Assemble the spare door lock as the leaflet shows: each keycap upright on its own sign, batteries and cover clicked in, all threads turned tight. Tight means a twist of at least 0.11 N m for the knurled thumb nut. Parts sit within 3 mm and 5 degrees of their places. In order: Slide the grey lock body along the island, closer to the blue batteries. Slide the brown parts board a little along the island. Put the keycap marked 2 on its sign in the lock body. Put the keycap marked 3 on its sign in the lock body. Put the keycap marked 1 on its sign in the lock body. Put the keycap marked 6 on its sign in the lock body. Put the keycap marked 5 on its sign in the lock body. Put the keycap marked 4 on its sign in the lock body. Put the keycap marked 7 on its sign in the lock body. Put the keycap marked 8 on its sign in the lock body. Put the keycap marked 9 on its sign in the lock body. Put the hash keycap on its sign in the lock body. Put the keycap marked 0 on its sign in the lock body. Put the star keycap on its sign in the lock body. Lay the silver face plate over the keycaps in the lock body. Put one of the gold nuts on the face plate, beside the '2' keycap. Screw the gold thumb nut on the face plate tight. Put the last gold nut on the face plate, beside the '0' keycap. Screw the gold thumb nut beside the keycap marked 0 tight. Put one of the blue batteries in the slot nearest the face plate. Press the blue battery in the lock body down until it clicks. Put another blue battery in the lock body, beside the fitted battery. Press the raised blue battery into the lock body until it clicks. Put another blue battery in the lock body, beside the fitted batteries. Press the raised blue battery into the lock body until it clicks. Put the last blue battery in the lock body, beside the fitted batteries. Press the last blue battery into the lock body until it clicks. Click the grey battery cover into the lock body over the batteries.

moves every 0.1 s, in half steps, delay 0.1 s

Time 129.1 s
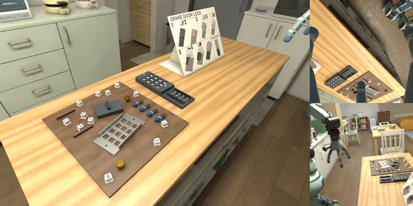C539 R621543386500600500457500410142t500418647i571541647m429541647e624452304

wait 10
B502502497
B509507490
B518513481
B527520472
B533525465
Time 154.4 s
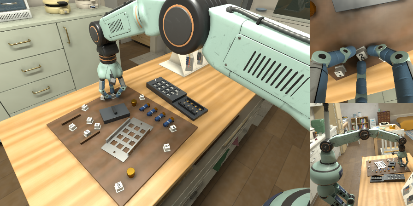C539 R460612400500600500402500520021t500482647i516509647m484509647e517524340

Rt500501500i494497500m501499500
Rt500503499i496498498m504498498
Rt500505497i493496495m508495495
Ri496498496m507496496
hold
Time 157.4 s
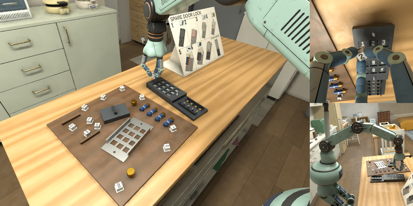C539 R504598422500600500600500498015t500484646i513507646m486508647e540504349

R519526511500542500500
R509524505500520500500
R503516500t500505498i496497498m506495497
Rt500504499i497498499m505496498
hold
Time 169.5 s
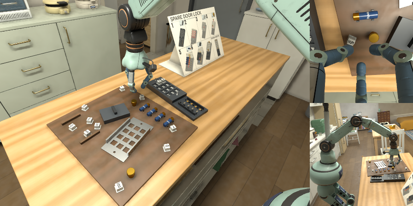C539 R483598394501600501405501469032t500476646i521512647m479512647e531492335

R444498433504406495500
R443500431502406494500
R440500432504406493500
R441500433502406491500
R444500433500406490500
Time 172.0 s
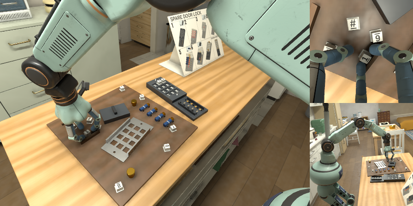C539 R446612349507599514577504436031t500476646i521512647m479511647e507500312

Rt500505500i495497500m505499500
hold
Ri495497500m505499500
Rt500502500i498499499m502499500
Rt500503499i495497498m505497498
Rt500503500i498499500m502498500
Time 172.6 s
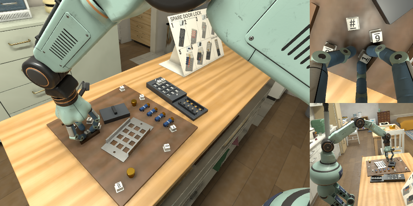C539 R446612349507599514577504436021t500481646i516509647m484510647e507500312

Rt500502499i496498498m504498498
Rt500503498i493497497m506497497
hold
Rt500503499i493497497m507497497
hold
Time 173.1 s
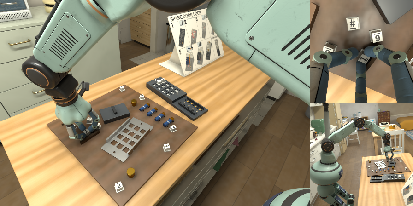C539 R446612349507599514577504436014t500486644i514506645m485507646e507500312

Ri494499498
hold
hold
hold
hold
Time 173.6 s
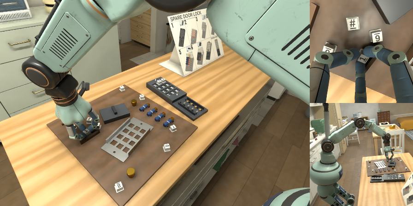C539 R446612349507599514577504436013t500488644i514505645m485506646e507500312

hold
R496500502
R492498504
R482498509
R474498512
R478502511
R488504505
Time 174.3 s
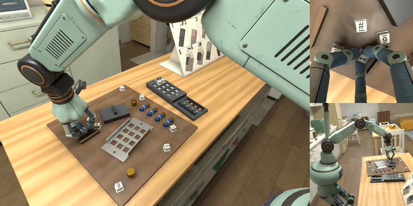C539 R443612351507599514577504436012t500488644i514505645m485506646e505503312

R495502503
hold
hold
hold
Rt500497501i497501499m504500499
Rt500492502i503504500m498503500
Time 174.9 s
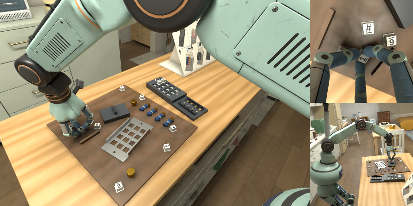C539 R441613352507599514577504436013t500488644i514505645m485506646e504505312

Rt500489502i507507501m494506501
Ri507507501m494506501
hold
Ri502502500
hold
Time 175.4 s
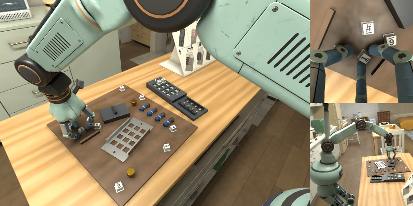C539 R441613352507599514577504436031t500477646i520512646m480512647e504505312

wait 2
R500498500
R500486500m498500500
R500472500500502500500m500499500
R500466500499508502500t500505498i494496498m507496497
R500466500500518503500t500502500i498498500m503499500
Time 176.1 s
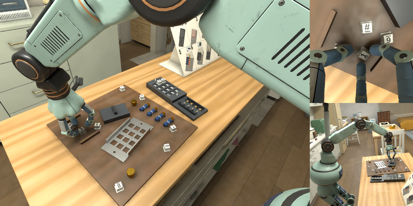C539 R441608352507599514576504435032t500476646i521512646m479512647e505504312

R501480498501540506500t500507498i492495497m509495496
R501492498501564511500t500498501i502501501m499501501
R502498501500580513500t500505498i493496497m507496497
R503500503500590513500t500497501i503502502m496502502
R503502500500594513500t500498501
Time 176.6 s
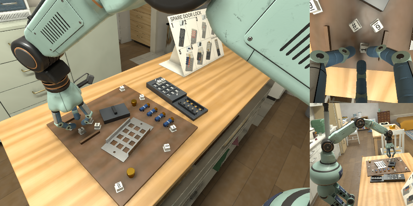C539 R441605352505599511530509405018t500481645i515508644m486508644e507500312

R503500500500594510500
R502500501498594509500
R502502501498594509500
R503500500498592509500
R501500498498594509500
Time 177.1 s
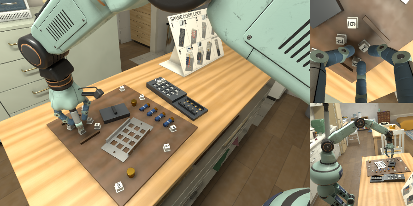C539 R442605352504600506444507418026t500478646i518511646m482510646e508500314

R503500500498596509500
R503500500496594507500
R502500501496590505500
R502500501495584503500
R500500500497564503500
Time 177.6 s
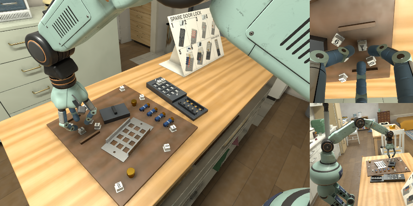C539 R442605352501600501400501491026t500478646i518511646m482510646e509500315

R500500500499540502500
R500500500499518502500
R500500500
hold
hold
R501506498500502500500
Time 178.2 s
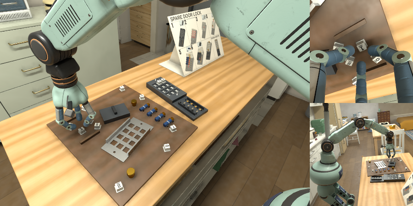C539 R442605352500600500402500518026t500478646i518511646m482510646e509499316

R501512498
R501522498500504500500
R501530498500508500500
R501526498
R500516500500504500500
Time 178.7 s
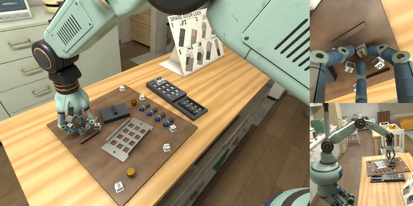C539 R443610351500600500402500522026t500478646i518511646m482510646e508502316

hold
R500502500
Rt500504500i496498500m504498500
hold
Rt500505500i496497500m504498500
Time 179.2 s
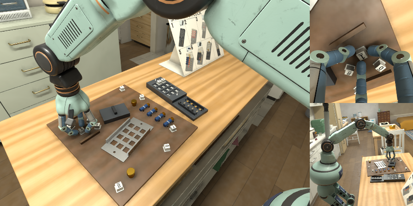C539 R443612351500600500403500523023t500480646i517510647m483510646e508503316

Rt500504500i496497500m504498500
Rt500504500i496497500m504498500
Rt500501499i498499499m502499499
Rt500504498i494497497m505496497
Rt500505497i493496496m507496496
hold
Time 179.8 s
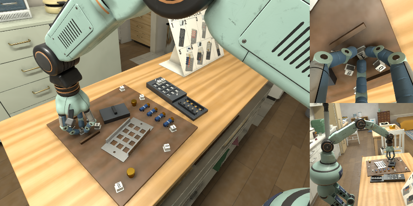C539 R443612351500600500403500523016t500483647i514508647m486508647e508503316

Ri494497497
Rm506496497
hold
hold
R500486500
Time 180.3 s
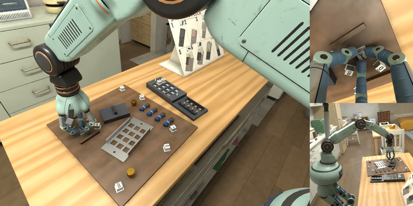C539 R443612351500600500403500523015t500484646i513508646m486508646e508503316

R500470500
R506450505
R514438514
R533452538
R554472563498502499500i495496497
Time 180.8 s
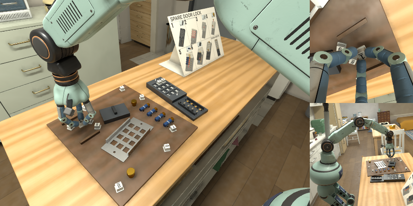C539 R444602353500600500403500523015t500484646i513508646m486508646e511497316

R571490580498504499500
R579498589500504500500
R582500592501504498500
R584500593501504498500
R581500593500504500500
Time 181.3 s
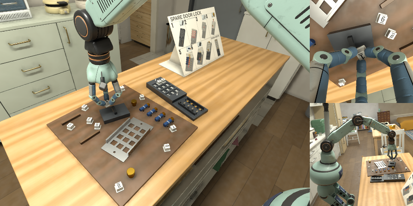C539 R463598374500600500403500526015t500484646i513507646m486508646e521492326

R581500593
R583502595501504498500
R584502593501504498500
R582500592501504498500
R581502590
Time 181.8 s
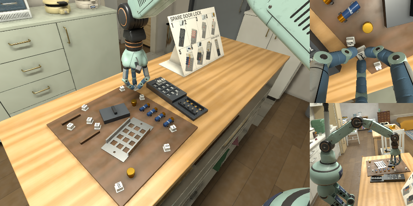C539 R486598400500600499404500529015t500484646i513507646m486508646e531495338

R573510581500502500500
R559518564500502500500
R536522541
R516522518503502500500
R505514507
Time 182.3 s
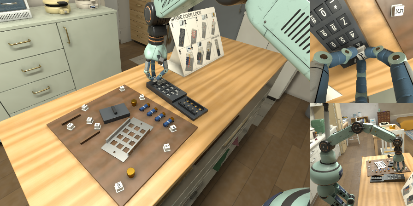C539 R503601420500600499405500531015t500484646i513507646m486508646e539504349

hold
hold
hold
R500504500
R500510500498500499500
R500516500
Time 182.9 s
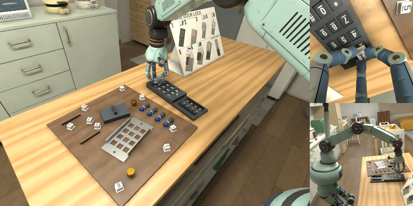C539 R504604421500600500405500532015t500484646i513507646m486508646e539505349

R499520502m506495496
R500516500
R500512500
R500508500
R500504500
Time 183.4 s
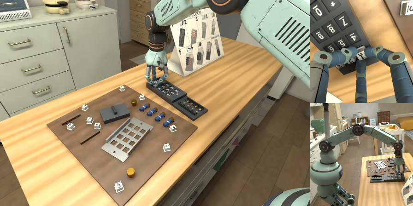C539 R504608421500600500405501532015t500483646i513507646m487507646e539508350

Ri496497498m504497498
hold
hold
R500502500
hold
R500500500
